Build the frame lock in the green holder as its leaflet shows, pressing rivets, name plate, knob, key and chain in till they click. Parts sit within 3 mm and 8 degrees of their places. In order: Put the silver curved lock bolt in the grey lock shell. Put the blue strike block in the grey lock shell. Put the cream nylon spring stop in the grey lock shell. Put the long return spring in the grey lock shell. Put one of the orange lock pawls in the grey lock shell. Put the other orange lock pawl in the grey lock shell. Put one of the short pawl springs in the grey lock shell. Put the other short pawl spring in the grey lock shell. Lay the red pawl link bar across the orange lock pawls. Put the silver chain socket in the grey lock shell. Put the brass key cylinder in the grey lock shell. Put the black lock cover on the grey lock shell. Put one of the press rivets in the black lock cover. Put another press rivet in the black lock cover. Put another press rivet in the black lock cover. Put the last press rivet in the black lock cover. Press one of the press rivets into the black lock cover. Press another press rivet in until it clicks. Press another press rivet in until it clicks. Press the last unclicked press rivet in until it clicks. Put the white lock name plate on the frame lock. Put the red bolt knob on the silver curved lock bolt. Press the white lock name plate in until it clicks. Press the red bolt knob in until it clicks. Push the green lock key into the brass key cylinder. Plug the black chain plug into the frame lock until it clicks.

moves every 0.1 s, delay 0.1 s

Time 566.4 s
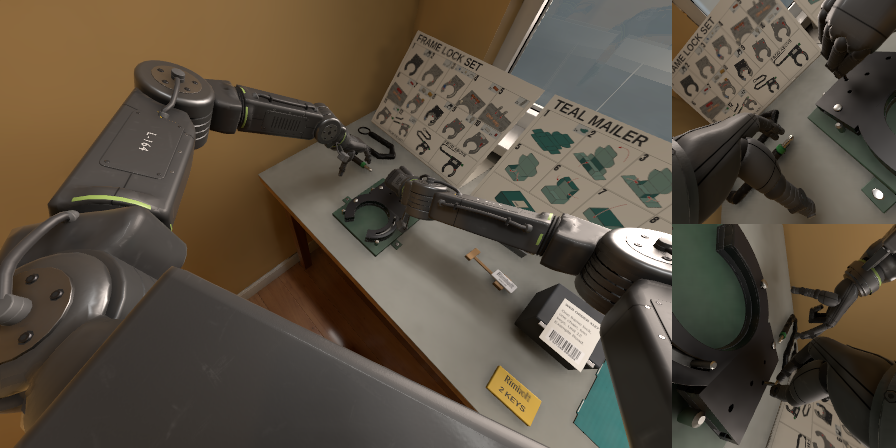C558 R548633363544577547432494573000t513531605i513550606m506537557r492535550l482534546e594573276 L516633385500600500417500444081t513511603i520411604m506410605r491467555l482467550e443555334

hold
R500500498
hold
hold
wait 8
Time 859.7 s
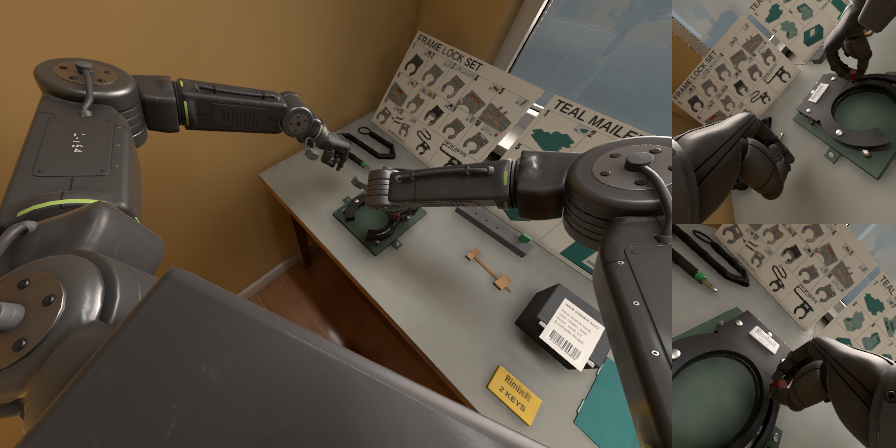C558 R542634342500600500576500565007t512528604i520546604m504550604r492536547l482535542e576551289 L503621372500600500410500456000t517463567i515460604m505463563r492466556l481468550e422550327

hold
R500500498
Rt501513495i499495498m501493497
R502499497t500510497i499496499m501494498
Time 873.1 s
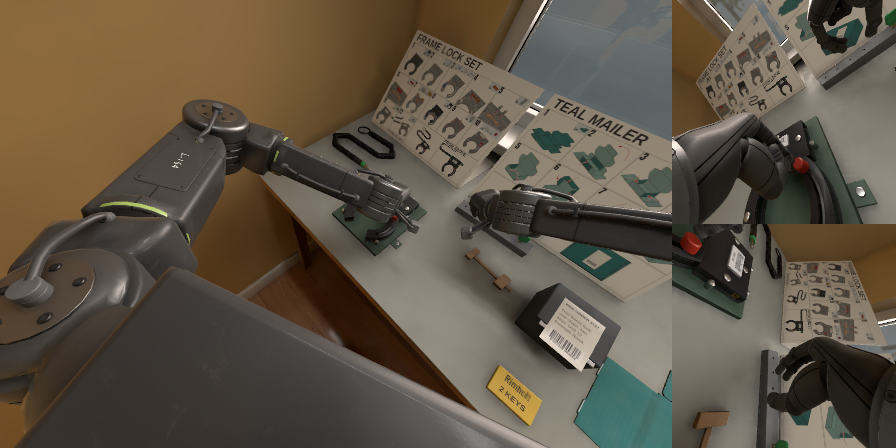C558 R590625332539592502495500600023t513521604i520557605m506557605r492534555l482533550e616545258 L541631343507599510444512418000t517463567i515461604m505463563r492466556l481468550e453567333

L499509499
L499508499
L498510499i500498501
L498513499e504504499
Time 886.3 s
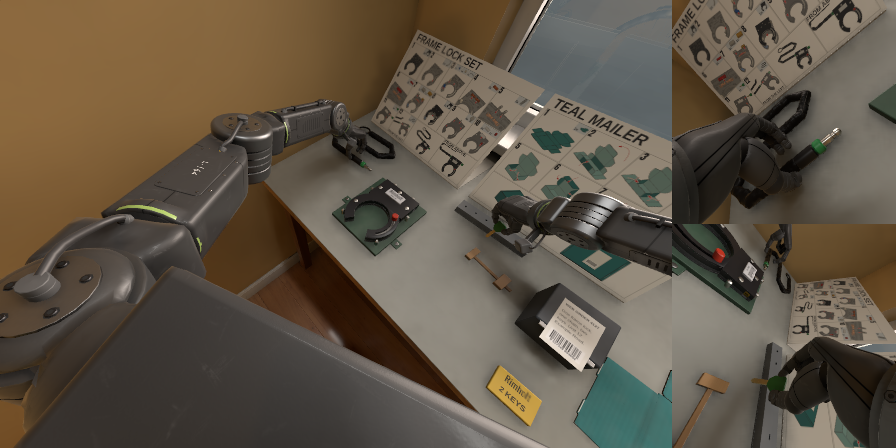C558 R599625328521598505474500597009t513524604i513555605m506538553r492535548l482534543e624548242 L518640407500600500428500431031t512483604i519439605m505439605r492466556l482467550e463572332

R474499502498517516500
R475499502499516516500
R475499501500516516500
R475500500500516516500
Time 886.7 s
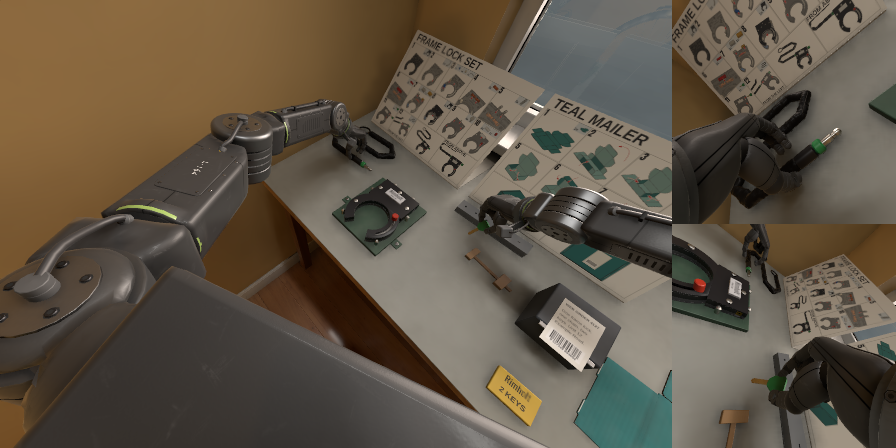C558 R590625328503600500494500600009t513524604i513555605m506538553r492535548l482534543e623551244 L518640407500600500428500431031t512483604i519439605m505439605r492466556l482467550e463572332

R474500500501517516500
R474500501502517516500
R474499501503517516500
R475499500504517516500t503514496r500501499l500501499e497515503
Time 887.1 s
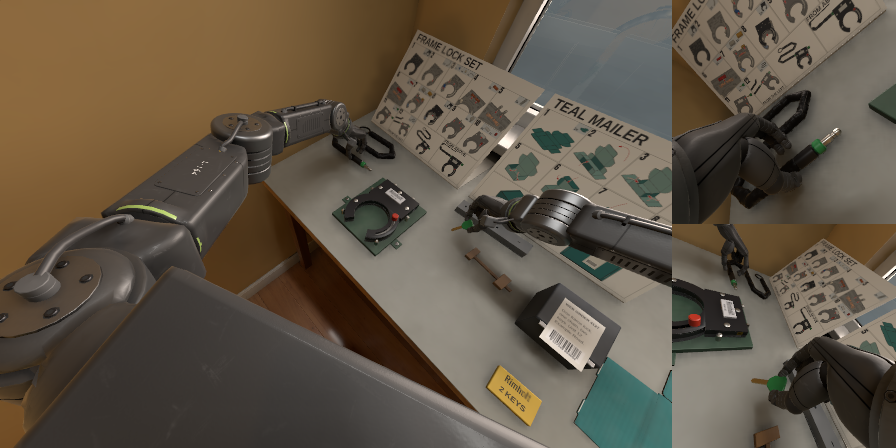C558 R581625329485599501513501599009t513524604i513555605m506538553r492535548l482534543e623555245 L518640407500600500428500431031t512483604i519439605m505439605r492466556l482467550e463572332

R475500500504517516500
R474501499505516516500
R474501499506516516500
R474501499507516515500
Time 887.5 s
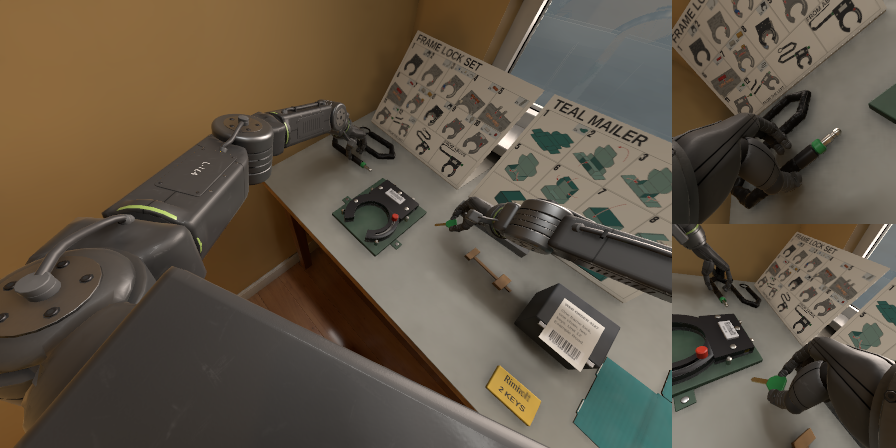C558 R572625330468594510533501595009t514524604i513555605m506538553r492536547l482535543e622561245 L518640407500600500428500431031t512483604i519439605m505439605r492466556l482467550e463572332

R474501499507517515500
R475504499508517514500
R477508499509517514500t500514495
R480513499510517513500
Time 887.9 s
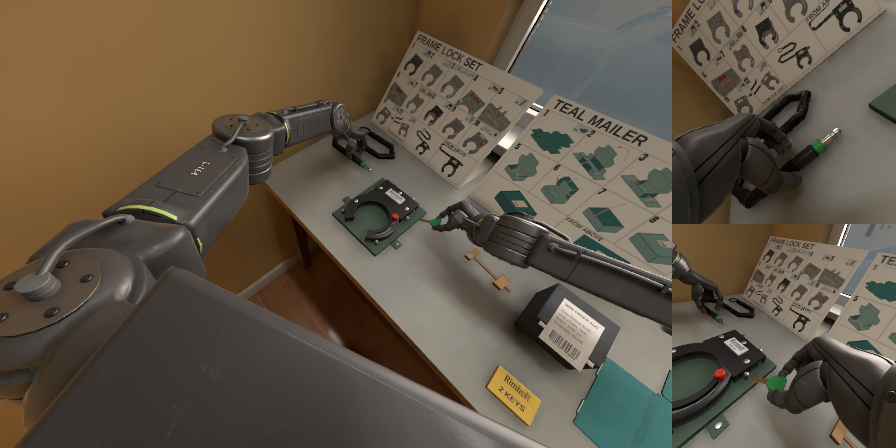C558 R563626330456586525550501587009t514524604i513554605m506538553r492536547l482535543e621570245 L518640407500600500428500431031t512483604i519439605m505439605r492466556l482467550e463572332

R483518499510517513500e487536497
R487522501511517513500
R492526505511517512500
R502527512510514510500
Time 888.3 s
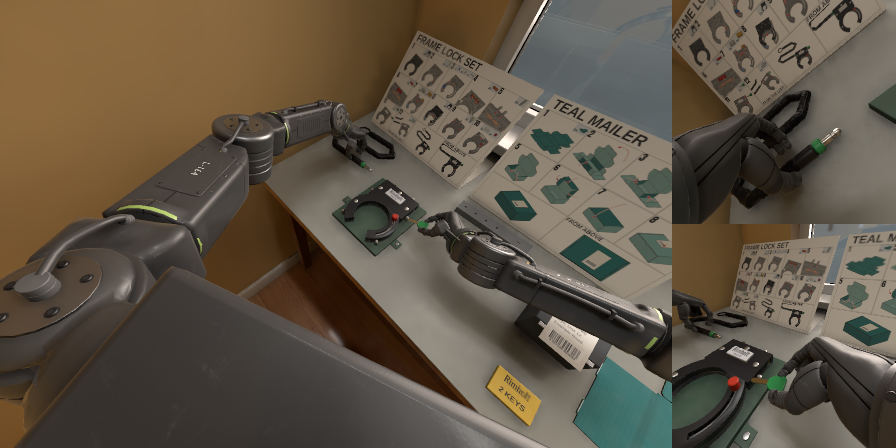C558 R557631331450575543566501575009t514524604i513555605m506538553r492536547l482535543e617582244 L518640407500600500428500431031t512483604i519439605m505439605r492466556l482467550e463572332

R514525522507510507500
R522520527e491510507
R525515527502503501500e495501510
R521510522501501500500
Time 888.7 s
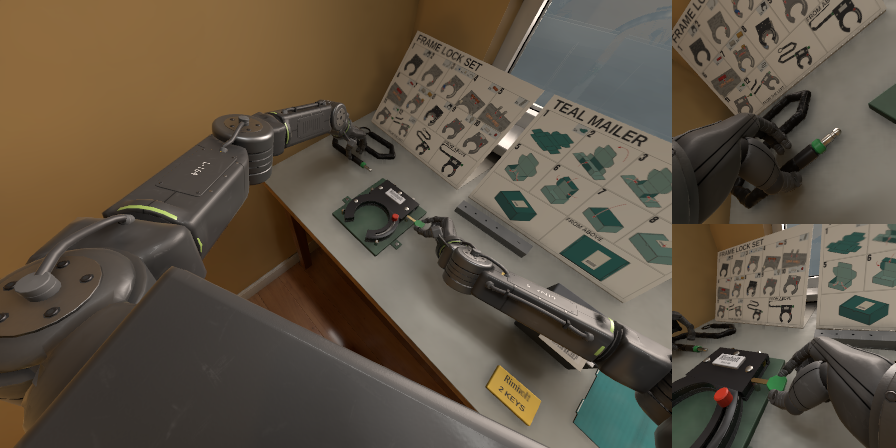C558 R559639338450566556575501566009t514524604i513555605m506538553r492536547l482535543e612591243 L518640407500600500428500431031t512483604i519439605m505439605r492466556l482467550e463572332

R516506516
R510503510
hold
R502500501
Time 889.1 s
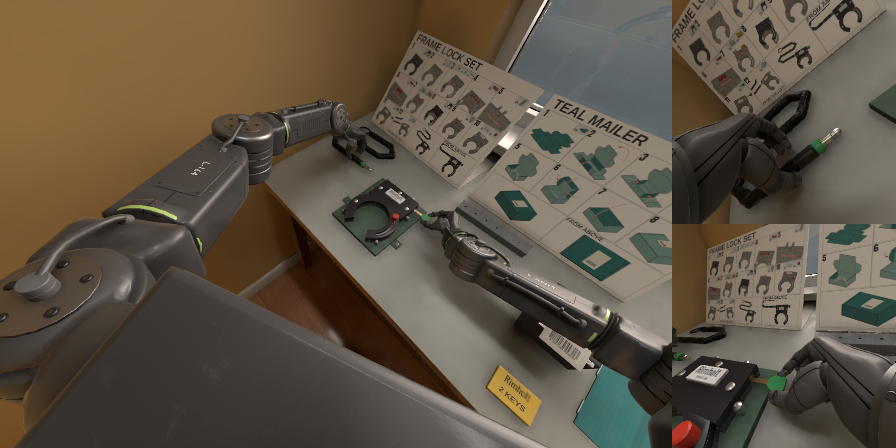C558 R565642344450565557576501565009t513524604i513555605m506538553r492536547l482535543e611591245 L518640407500600500428500431031t512483604i519439605m505439605r492466556l482467550e463572332

hold
hold
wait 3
R499499499500501500500
hold
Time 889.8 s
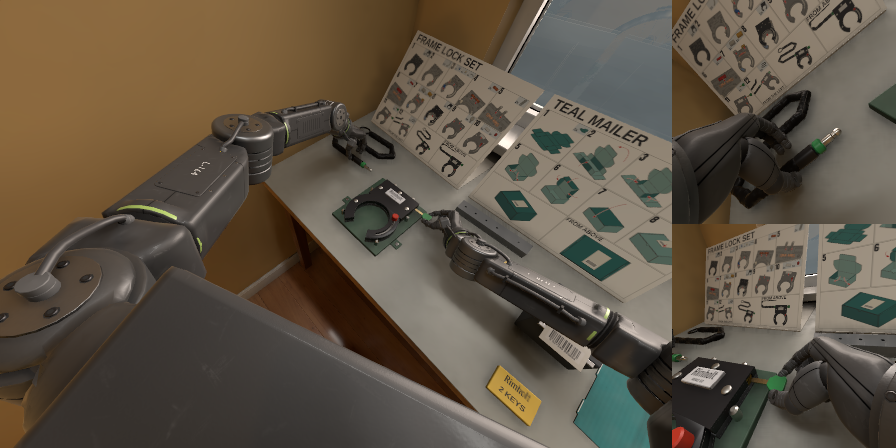C558 R566642344450565557576501565009t513524604i513555605m506538553r492536547l482535543e611591246 L518640407500600500428500431031t512483604i519439605m505439605r492466556l482467550e463572332

R498500499500502501500
R498500499
R498500499501502501500
R497499499501502500500
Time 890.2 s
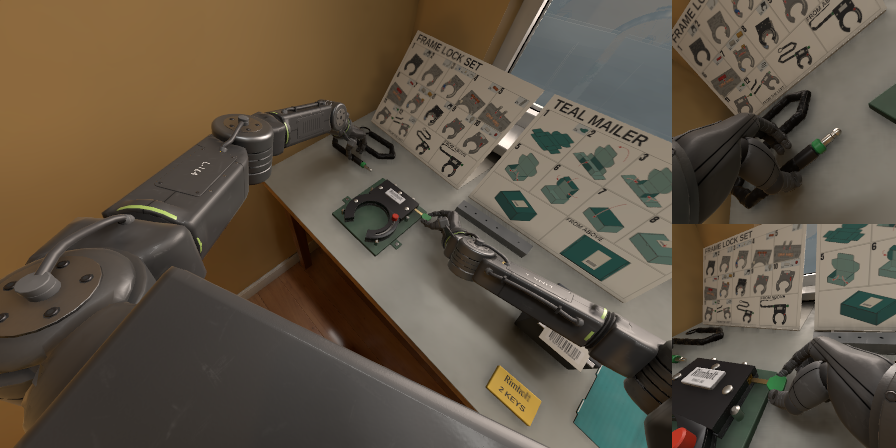C558 R566642344451565558577502564009t513524604i513555605m506538553r492536547l482535543e610591246 L518640407500600500428500431031t512483604i519439605m505439605r492466556l482467550e463572332

R497499501
R496499502500501500500
R496499503
R497499503
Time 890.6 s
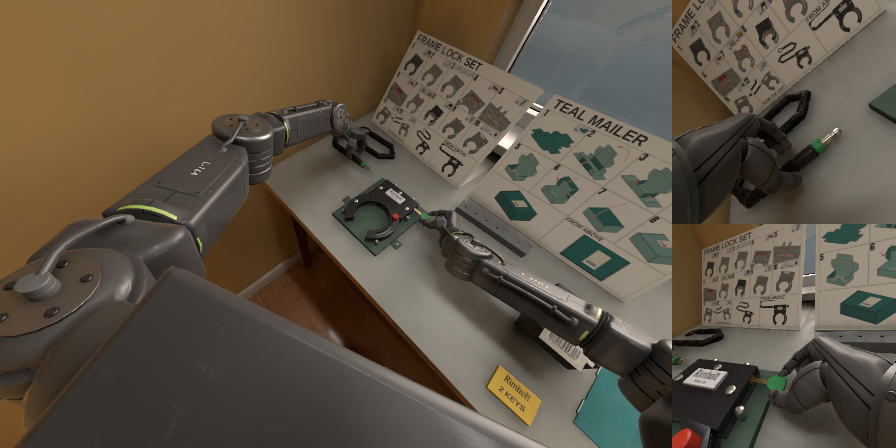C558 R564642345452565559578501563009t513524604i513555605m506538553r492536547l482535543e610592246 L518640407500600500428500431031t512483604i519439605m505439605r492466556l482467550e463572332

hold
hold
hold
R497499501t501517495i503482493
R495500503t502526489i504473487r500500501l500500501
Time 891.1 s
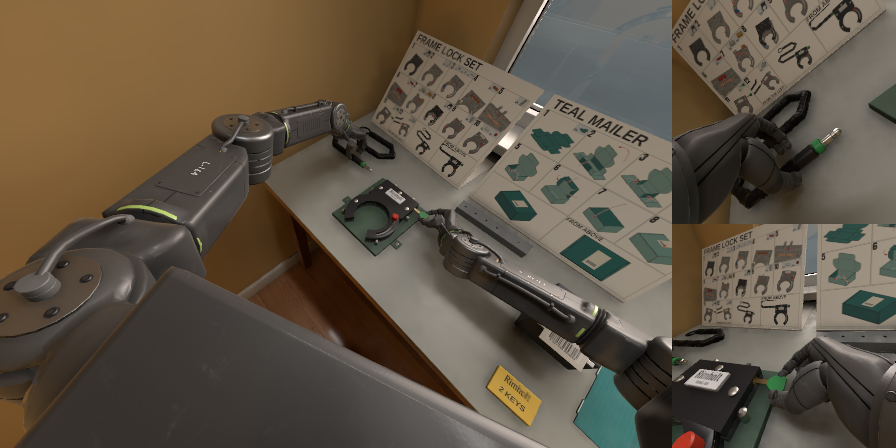C558 R564642346452565559578501562009t513524604i513555605m506538553r492536547l482535543e609592247 L518640407500600500428500431031t512483604i519439605m505439605r492466556l482467550e463572332

R494500505t503529488i505470485
R493499507t504530487r500501500
R493499507
R493499507l500500499
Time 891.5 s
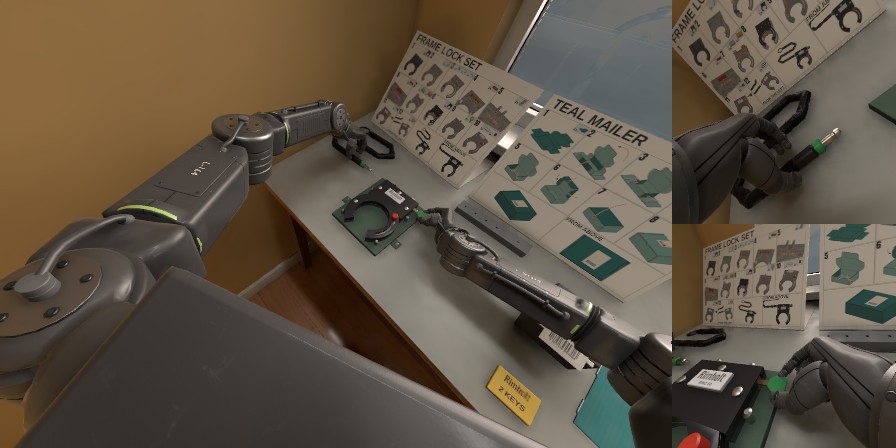C558 R562642347452565559578502562009t511524604i513553605m506538553r492536548l482535543e607593249 L518640407500600500428500431031t512483604i519439605m505439605r492466556l482467550e463572332

R493499506
R493499506
hold
hold
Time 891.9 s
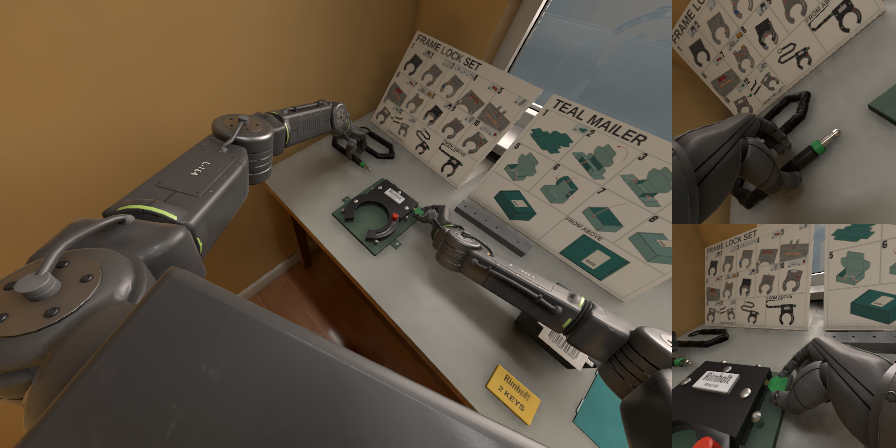C558 R561642350452565559578502562009t511524604i513553605m506538553r492537547l481535543e606593251 L518640407500600500428500431031t512483604i519439605m505439605r492466556l482467550e463572332

Rt507531487
hold
hold
R498500500
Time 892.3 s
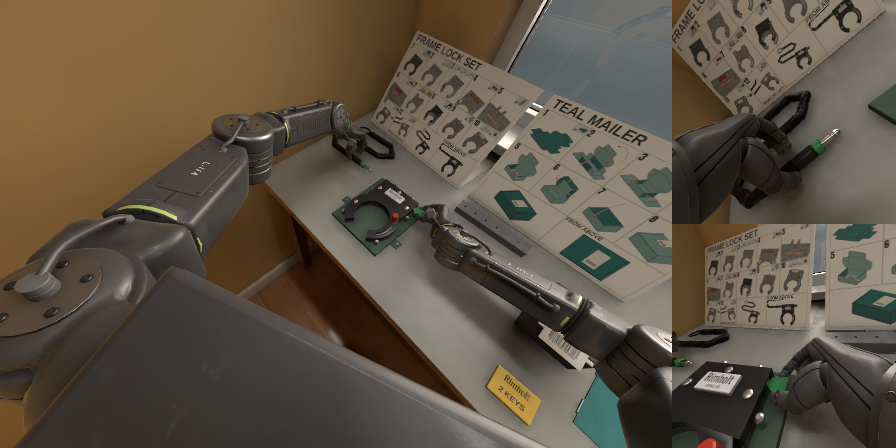C558 R561642350452565559578501562008t511524604i513553605m506538553r492537547l481535542e605593251 L518640407500600500428500431031t512483604i519439605m505439605r492466556l482467550e463572332

R499500498
R500500497
R501500496e503496500
R502500496e503497500
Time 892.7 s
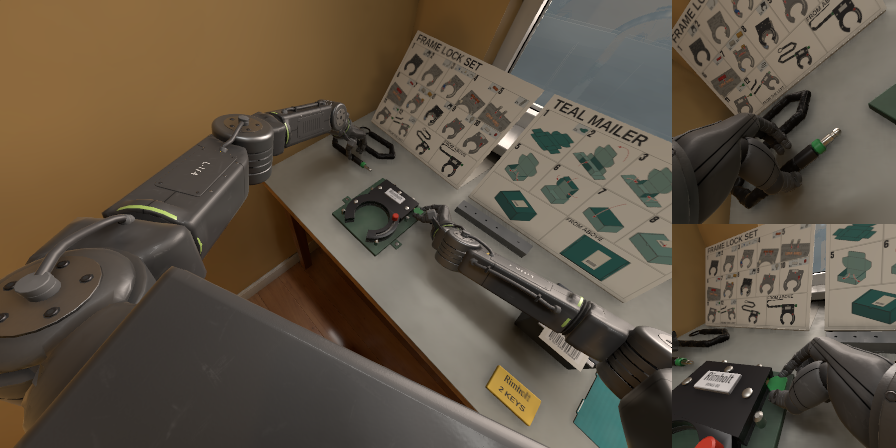C558 R561642350452565559578501562008t512524604i513553605m506538553r492537547l481535542e606594251 L518640407500600500428500431031t512483604i519439605m505439605r492466556l482467550e463572332

R503499496
hold
hold
hold
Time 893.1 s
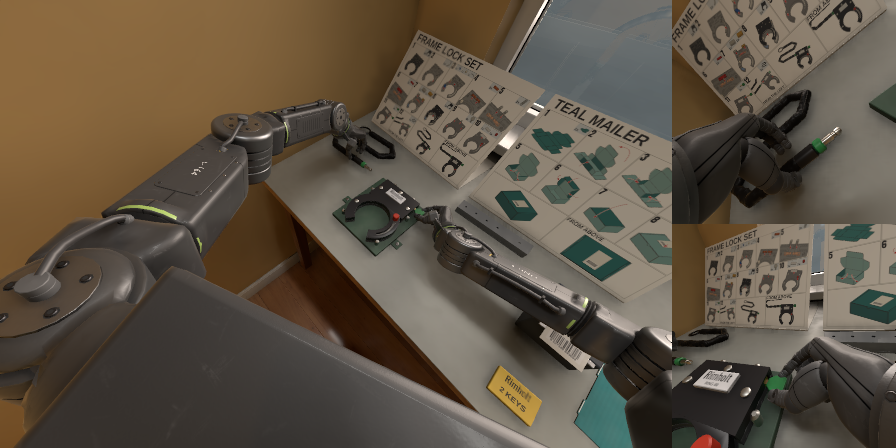C558 R562642348452565559578501563009t514524604i513553605m506538553r492537547l481535542e607592250 L518640407500600500428500431031t512483604i519439605m505439605r492466556l482467550e463572332

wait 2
Rt502517495i503485495
Rt499500500i500499500
Rt500499500i500501500
Rt500499500i499501500
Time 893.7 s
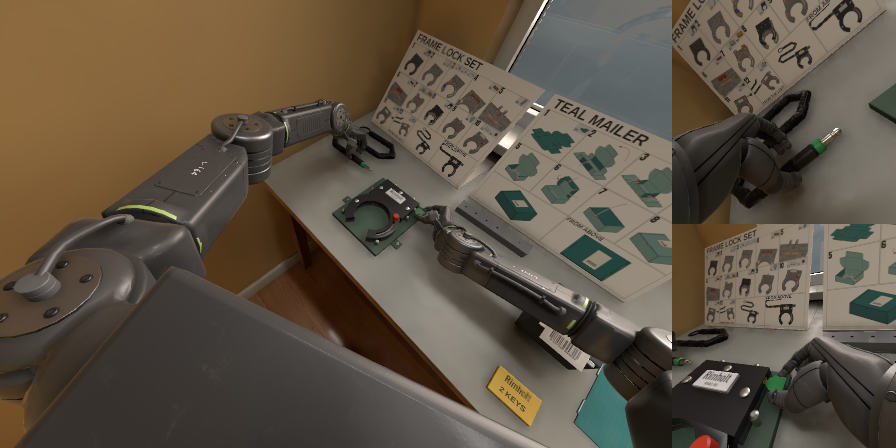C558 R562642348452565559578501563011t514523605i513554605m506538553r492537547l481535542e607592250 L518640407500600500428500431031t512483604i519439605m505439605r492466556l482467550e463572332

Rt500499500i499502500
Rt500498500i500502500
Rt500492499i500508500m500499503r500498502l500499503
Rt499494500i500506500m500500505r500499503l500499502
Rt499496500i500504500m500500505r500498505l501498505
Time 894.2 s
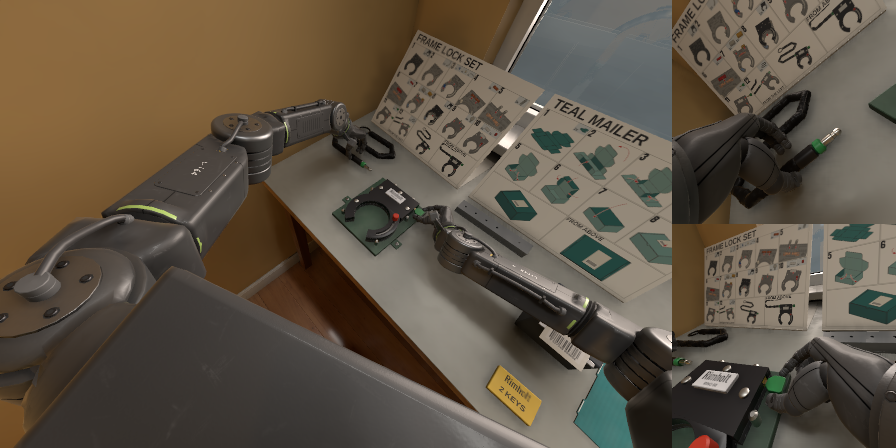C558 R562642348452565559578501562019t514518604i513560605m506537554r492535548l481535544e607592250 L518640407500600500428500431031t512483604i519439605m505439605r492466556l482467550e463572332

Rm500500505l501499502
R499499499t500501500m500499504l501498503
R499498500t500501500m500499504r500500502l501499502
R500494497
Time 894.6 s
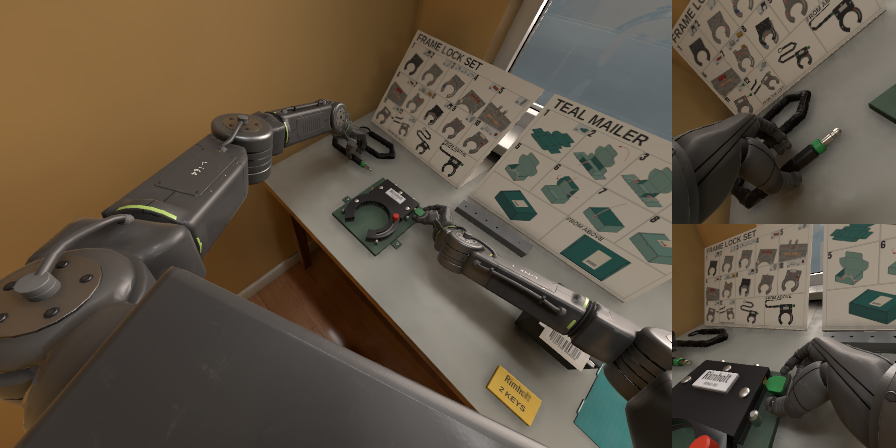C558 R562642348452565559578501562021t513516605i513562605m506537560r492534552l482532547e607592250 L518640407500600500428500431031t512483604i519439605m505439605r492466556l482467550e463572332

R503488491r500500502
R500483483l500500501
R491480475r500500502
R483481472e507496490
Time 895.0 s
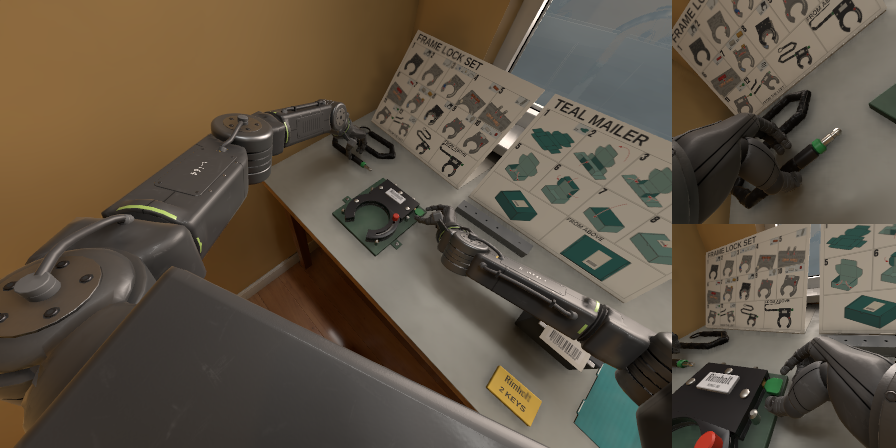C558 R562638345452565559578501562021t513516605i513562605m506536562r492534554l482532549e609591248 L518640407500600500428500431031t512483604i519439605m505439605r492466556l482467550e463572332

R480483473l500501501e504498493
R480486478e502499496
R484490483e501501498
R489493488
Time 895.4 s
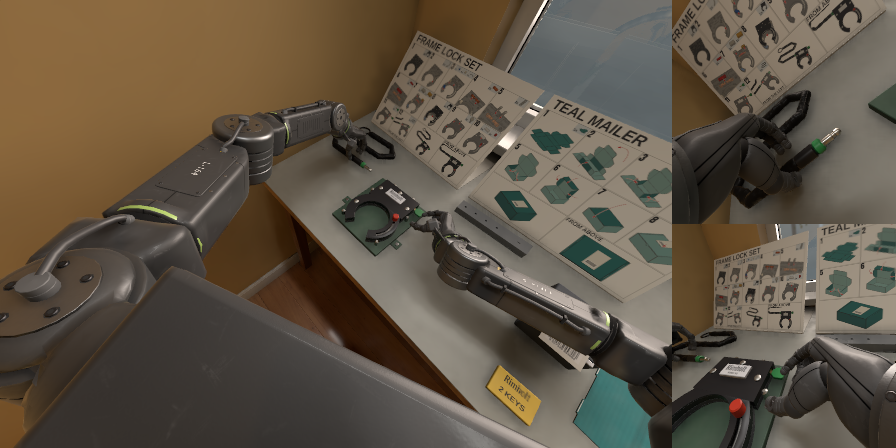C558 R556633337452565559578501562021t513516605i513562605m506536562r492534556l482533550e611591245 L518640407500600500428500431031t512483604i519439605m505439605r492466556l482467550e463572332

R494496493
hold
hold
hold
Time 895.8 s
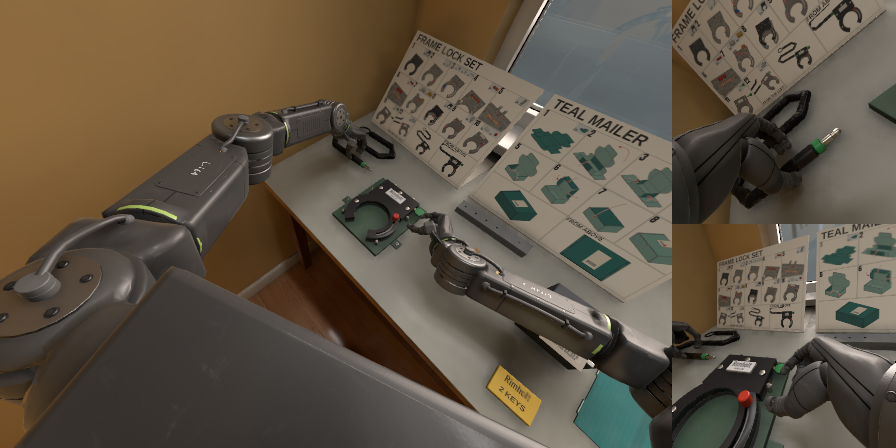C558 R554632335452565559578501562021t513516605i513562605m506536562r492534556l482533550e611591245 L518640407500600500428500431031t512483604i519439605m505439605r492466556l482467550e463572332

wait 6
L503501495500501500500
L507504492
L509509490
L509512491
L506512493
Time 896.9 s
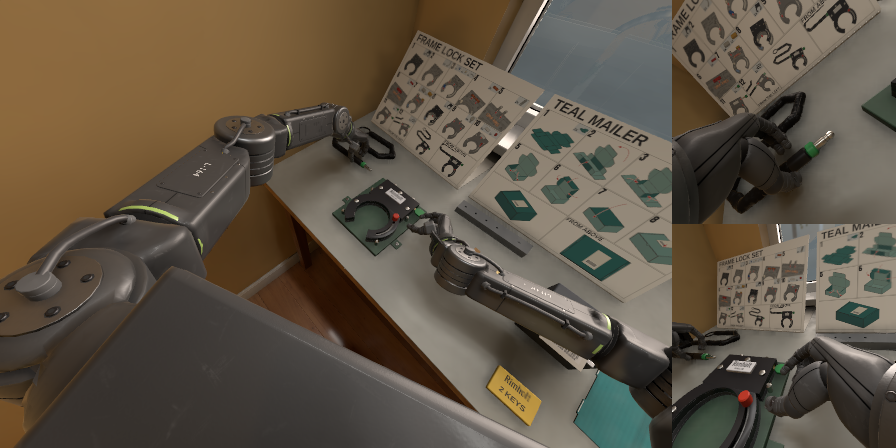C558 R554632335452565559578501562021t513516605i513562605m506536562r492534556l482533550e611591245 L520642405500600500427500431031t512483604i519439605m505439605r492466556l482467550e464573331

L503509495
L500505497
R499499499
hold
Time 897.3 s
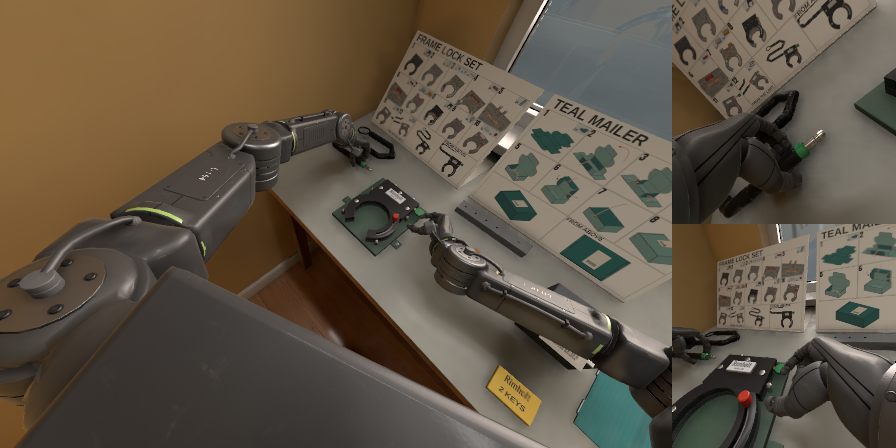C558 R554632335452565559578501562021t513516605i513562605m506536562r492534556l482533550e611591245 L521645404500600500427500431031t512483604i519439605m505439605r492466556l482467550e466575330

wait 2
Lt500494500i500504500m500505500
hold
Li500504500m500506500
Lt500495500i500504500m500506500
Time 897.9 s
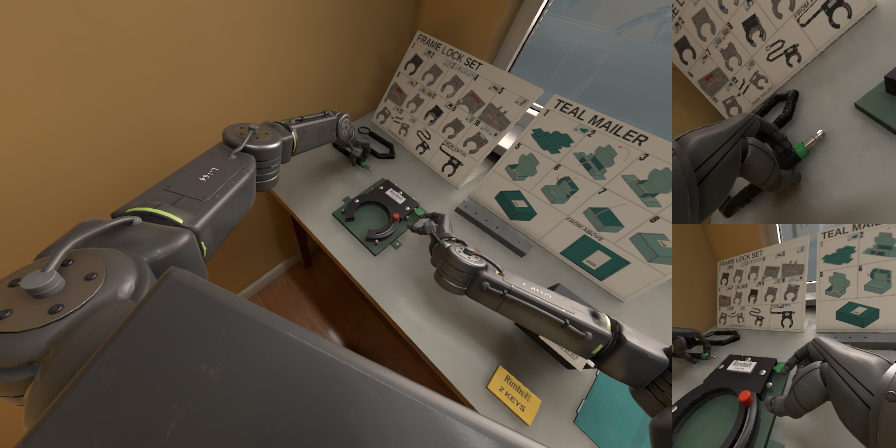C558 R553632335452565559578501562021t513516605i513562605m506536562r492534556l482533550e611591245 L521645404500600500427500431024t512479605i519442605m505442606r492466556l482467550e466575330

Li500504500m500506500
Lt500496500i500504500m500506500
Lt500501500i500504500m500501499
Li500505500
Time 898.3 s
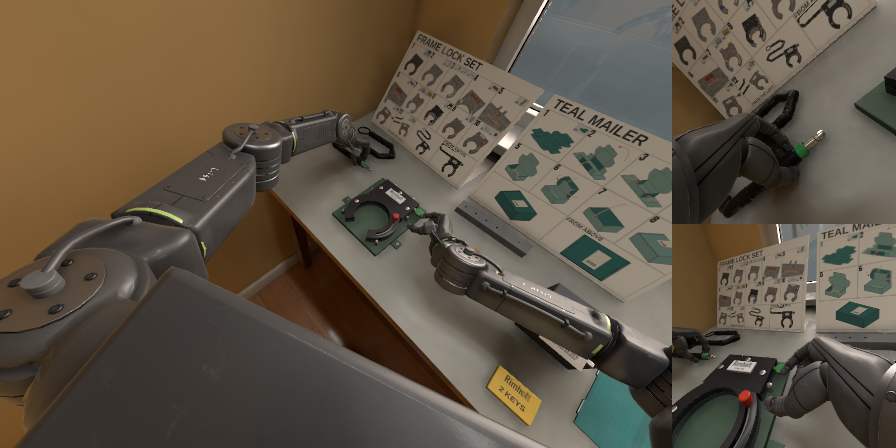C558 R553632335452565559578501562021t513516605i513562605m506536562r492534556l482533550e611591245 L521645404500600500427500431017t512476605i520446605m505447606r492466556l482467550e466575330

Lt501493498i500502499m500505498
Lt502480494i499505498m500510497r500500498l501500498
Lt503470488i498510496m499514494
Lt504469486i498513495m499515492r500500497
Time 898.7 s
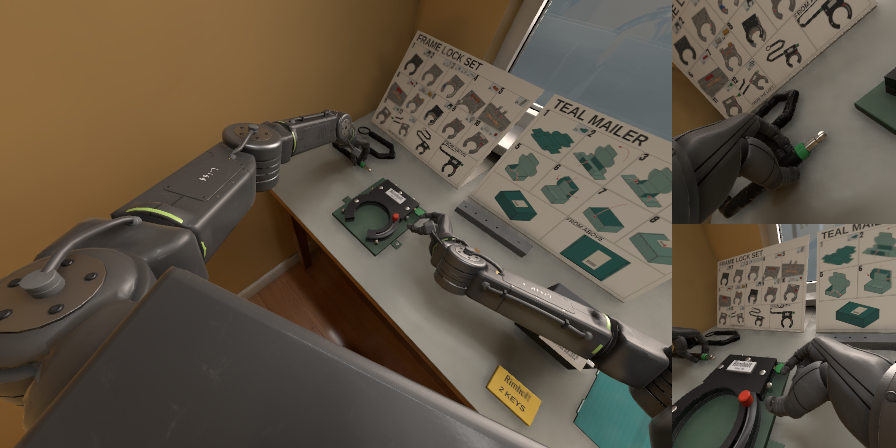C558 R553632335452565559578501562021t513516605i513562605m506536562r492534556l482533550e611591245 L521645404500600500427500431015t513476605i520448605m505448606r492466555l482467550e466575330

Lt503471487m499516492l501500498
Lr500500498
Lr500500498l500500498
Lr500500498l500500498
hold
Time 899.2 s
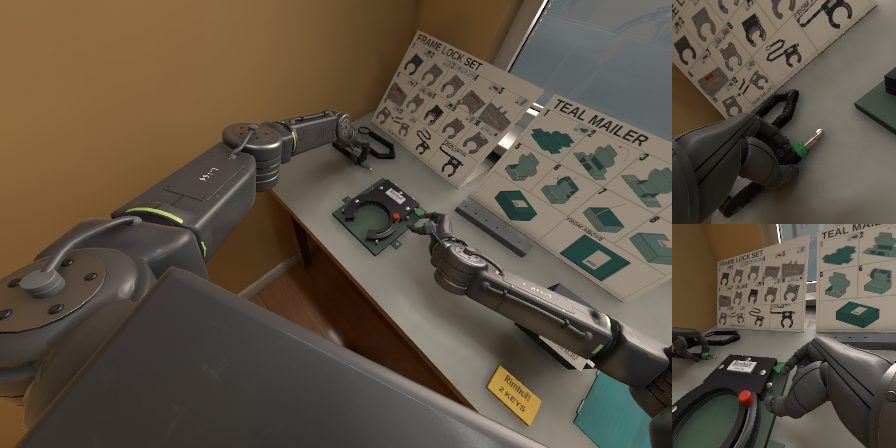C558 R553632335452565559578501562021t513516605i513562605m506536562r492534556l482533550e611591245 L521645404500600500427500431013t513474604i519448605m505448606r492466551l482467546e466575330

Lr500500498l500500498
hold
L500495497500501500500
L500491494500502500500r500499498l500499499
L502488487500504500500
L503487478500505500500
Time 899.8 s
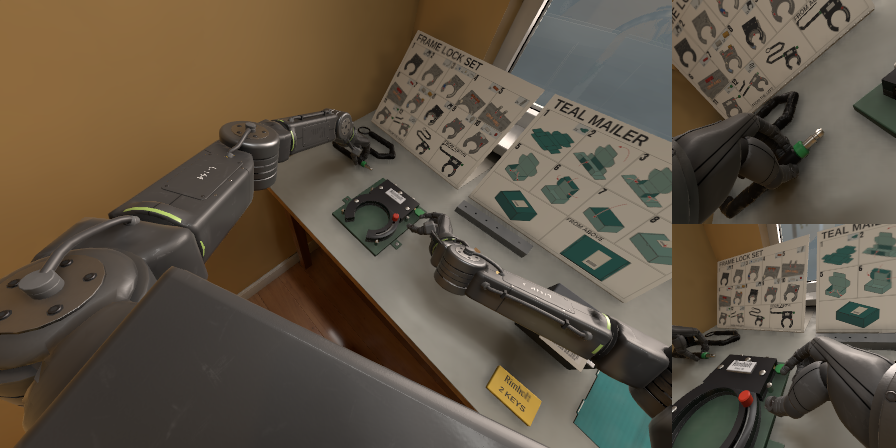C558 R553632335452565559578502562021t513516605i513562605m506536562r492534556l482533550e611591245 L521644404500600500427500432013t513474604i519448605m505448606r492466549l482466544e465574330

L507490469500506500500e474482506
L510494464500505500500
L513498466499504500500r500499499l500499499
L514499472
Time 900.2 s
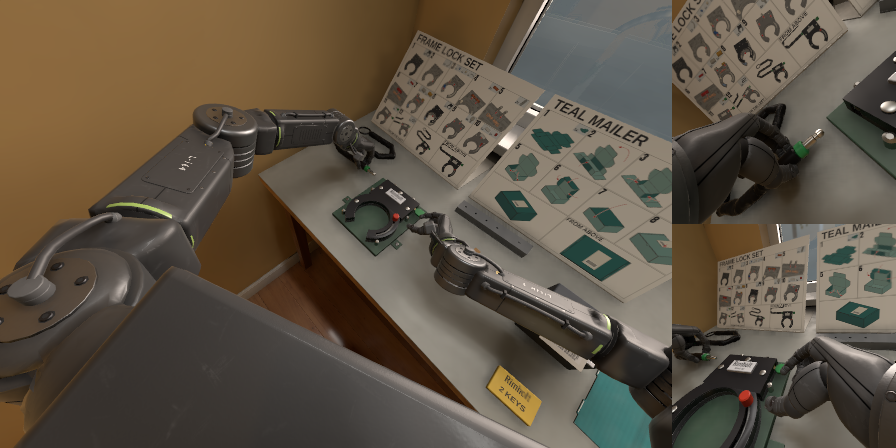C558 R554632335452565559578501562021t513516605i513562605m506536562r492534556l482533550e611591245 L524642394500600501423500437013t513474604i519448605m505448606r492465548l482466544e456569333

L512500480
L508499487
L504499492
hold
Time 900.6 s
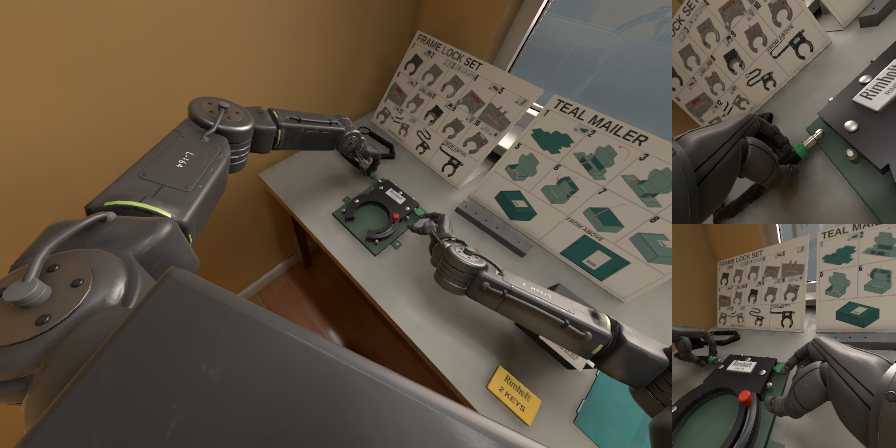C558 R553632335452565559578502562021t513516605i513562605m506536562r492534556l482533550e611591245 L527642389500600500422500438013t513474604i519448605m505448606r492464547l482465543e455567333

hold
hold
Lm499517491
L500499498
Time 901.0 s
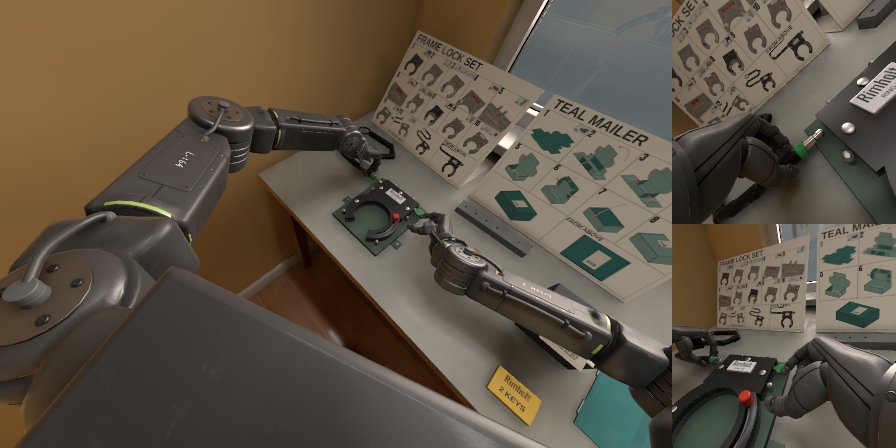C558 R554632335452565559578501562021t513516605i513562605m506536562r492534556l482533550e611591245 L528642388500600500422499438013t513474604i519448605m505448606r492464547l482465543e455566333

hold
hold
hold
hold
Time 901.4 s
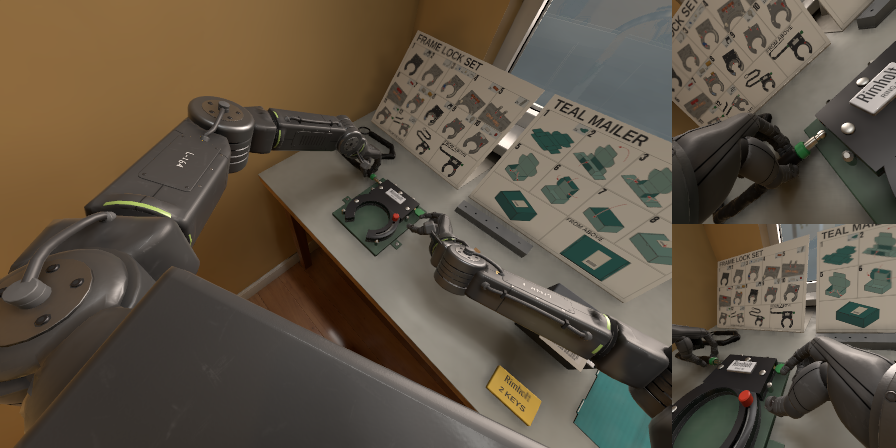C558 R553632335452565559578501562021t513516605i513562605m506536562r492534556l482533550e611591245 L528642388500600500422499438013t513474604i520449605m508449605r492464547l482465543e455566333

L501499499
hold
hold
hold
hold
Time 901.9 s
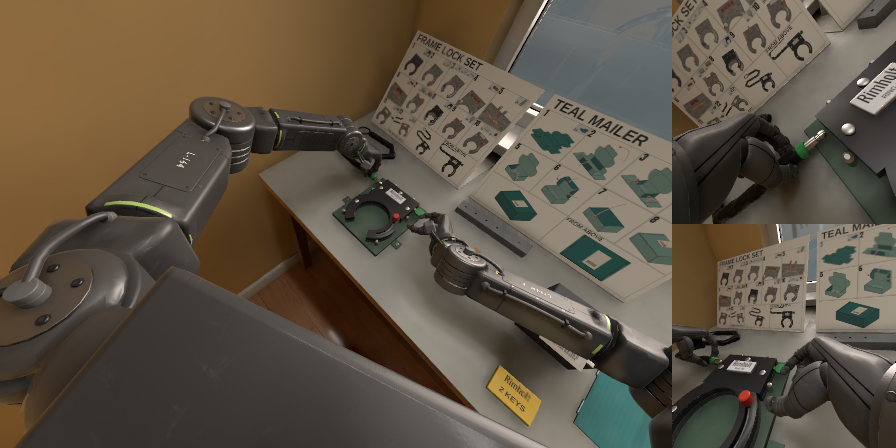C558 R554632335452565559578501562021t513516605i513562605m506536562r492534556l482533550e611591245 L528642388500600499422499438013t513474604i520449605m508449605r492464547l482465543e455567333

Li498512495m496518490
hold
hold
Lm501515492
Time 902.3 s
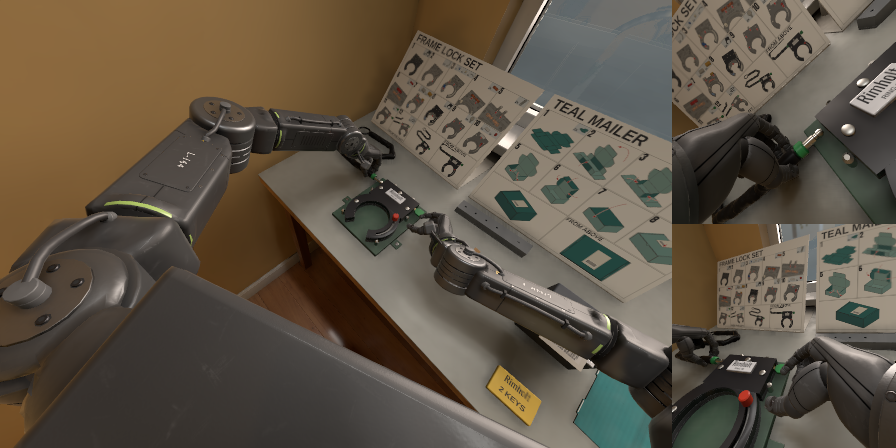C558 R553632335452565559578501562021t513516605i513562605m506536562r492534556l482533550e611591245 L528642388500600500422499438013t513474604i519448605m502450605r492464547l482465543e455567333

hold
hold
hold
hold
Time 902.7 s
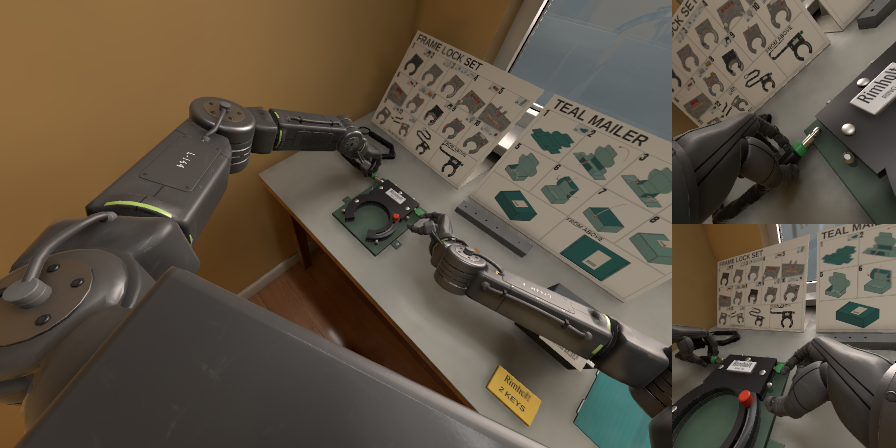C558 R553632335452565559578501562021t513516605i513562605m506536562r492534556l482533550e611591245 L528642388500600500422499438012t513474604i519448605m500451604r492464547l482465543e455567333

L500498498501501500500t501471487
L500499498501502500500
L500499497501503500500
hold
L500499497500503500500t500471487
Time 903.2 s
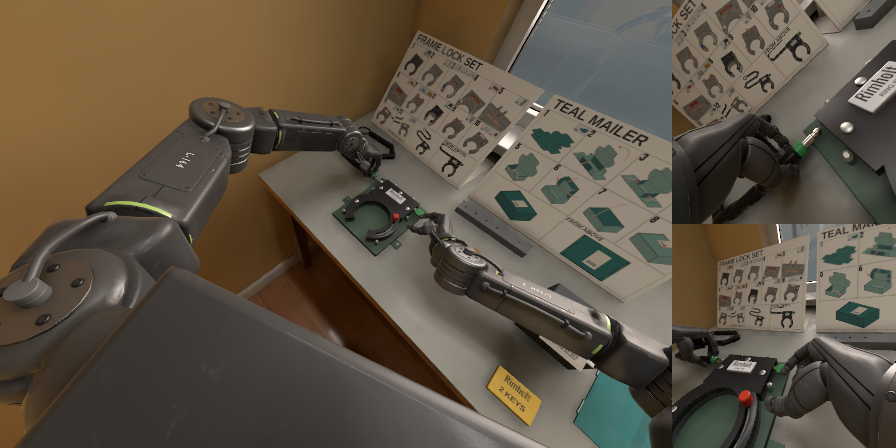C558 R553632335452565559578501562021t513516605i513562605m506536562r492534556l482533550e611591245 L528642388500600500420500440012t513474605i519448605m500451604r492464547l482465543e455567333

hold
L500499497501503500500
L502498496
L503498494t500471487m504515492
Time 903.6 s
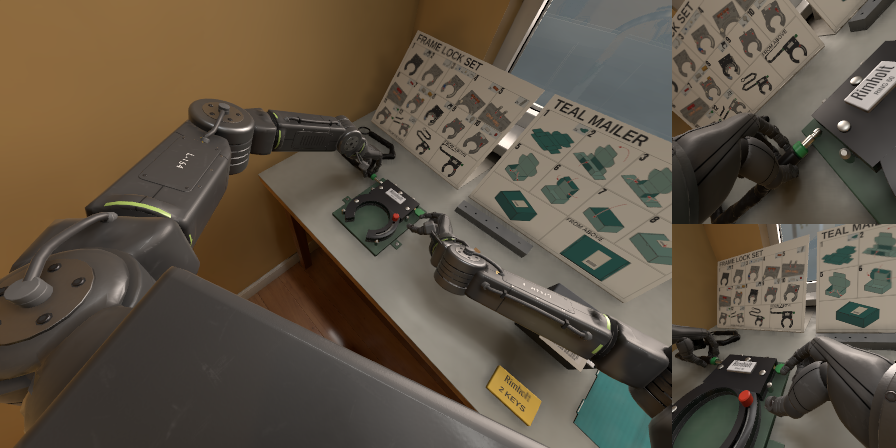C558 R554632335452565559578501562021t513516605i513562605m506536562r492534556l482533550e611591245 L528642388500600501419500442012t512474604i519448605m500451604r492464547l482465543e455567333

L504498493
L505499493
L504499493
L504499493
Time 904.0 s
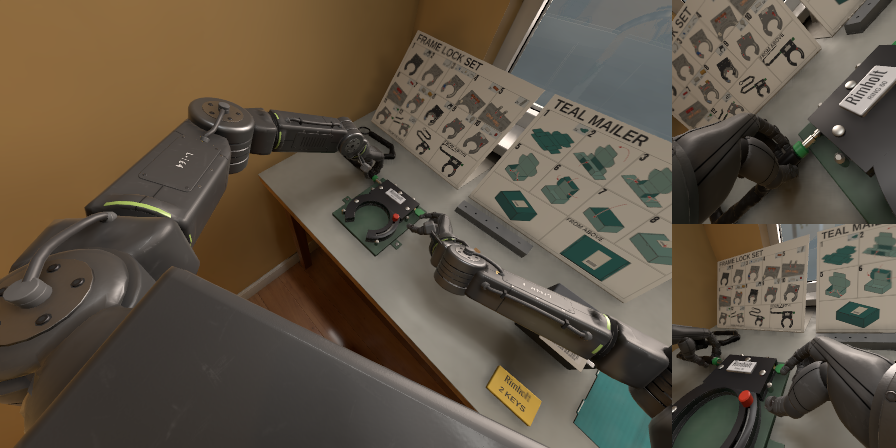C558 R553632335452565559578501562021t513516605i513562605m506536562r492534556l482533550e611591245 L530642386500600501418500442013t512474604i519448605m503450605r492464547l482465543e455567333

Lt499472487m501515492
hold
hold
Lm497513494
